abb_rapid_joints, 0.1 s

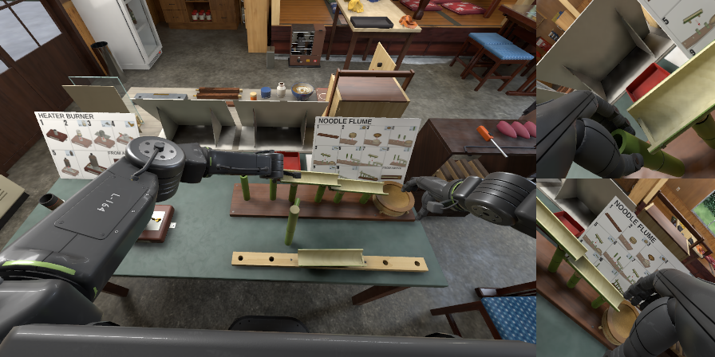R joints 101 94 -121 126 49 -46 49, 423 -370 289, 0 0 -100, 100 1 0, 72, tips 13 -3 105, 18 81 106, 3 82 106, -11 82 102, -23 82 89. L joints 75 6 -115 65 42 -51 89, 604 -10 151, 0 1 -100, -100 1 0, 19, tips 12 -22 104, 17 -53 105, 3 -55 106, -11 -47 103, -23 -49 92. Torso joints 908. Base. Camera 129 0 768, 60 2 -80, 3 -100 0
T_ROB_R: MoveAbsJ [101.0,93.6,-121.2,126.5,48.9,-45.8,49.0], vmax, fine, tool0;
T_ROB_R: g_MoveTo 72.1;
T_ROB_R: Set_thumb [12.8,-3.1,104.7];
T_ROB_R: Set_index [17.7,81.4,105.5];
T_ROB_R: Set_middle [3.2,81.9,105.5];
T_ROB_R: Set_ring [-10.6,82.3,102.4];
T_ROB_R: Set_little [-23.3,82.0,88.8];
T_ROB_L: MoveAbsJ [75.1,5.8,-115.0,64.9,42.3,-50.8,88.9], vmax, fine, tool0;
T_ROB_L: g_MoveTo 19.1;
T_ROB_L: Set_thumb [11.8,-22.3,104.1];
T_ROB_L: Set_index [17.4,-53.1,105.0];
T_ROB_L: Set_middle [2.9,-54.8,105.5];
T_ROB_L: Set_ring [-10.6,-47.4,102.5];
T_ROB_L: Set_little [-23.0,-49.4,92.2];
Set_torso [908.2];
Set_base [0.0,0.0,0.0];

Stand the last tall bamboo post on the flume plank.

T_ROB_R: Set_thumb [12.9,-3.3,104.7];
T_ROB_R: Set_index [17.7,81.8,105.5];
T_ROB_R: Set_middle [3.3,81.7,105.5];
T_ROB_R: Set_ring [-10.7,82.2,102.4];
T_ROB_R: Set_little [-23.1,81.9,88.8];
T_ROB_L: MoveAbsJ [74.0,5.2,-115.1,63.3,41.6,-50.0,88.9], vmax, fine, tool0;
T_ROB_L: g_MoveTo 4.2;
T_ROB_L: Set_thumb [12.3,-36.4,100.2];
T_ROB_L: Set_index [17.0,-45.0,102.5];
T_ROB_L: Set_middle [3.2,-47.5,102.8];
T_ROB_L: Set_ring [-10.6,-47.3,102.5];
T_ROB_L: Set_little [-23.0,-49.3,92.2];
Set_base [0.1,-0.1,0.0];
